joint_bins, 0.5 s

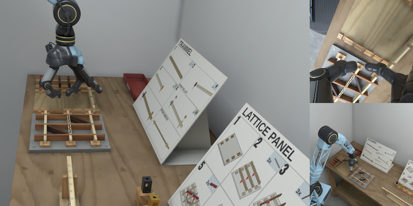R joints 29 24 8 126 -6 31 -28, 533 -189 58, -1 0 -100, 98 21 0, 16, tips 0 -21 158, 30 125 157, 0 18 160, -30 123 159. Torso joints 490. Camera 115 -1386 569, 51 78 -38, 86 -50 11

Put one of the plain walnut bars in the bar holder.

178 131 134 123 123 129 51 28 128 128 128 128 128 128 128 128 128 128 128 128 128
